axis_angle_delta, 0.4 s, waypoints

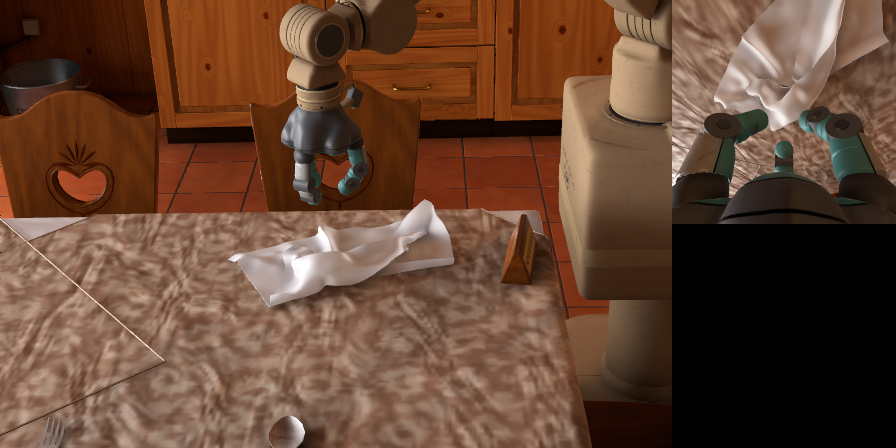R 570 440 912, 0 0 -100, -57 82 0, 38, tips 0 -30 120, 25 15 119, -26 15 119. Camera 424 1849 1603, 8 -88 -47, -100 -7 -5

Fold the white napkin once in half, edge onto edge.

position: 0.4 0.1 -0.6; rotation: 0.28 0.40 -0.87 5.5; gripper: 3.9; thumb: 0.0 0.0 0.0; index: 0.1 0.0 0.0; middle: -0.1 0.0 0.0
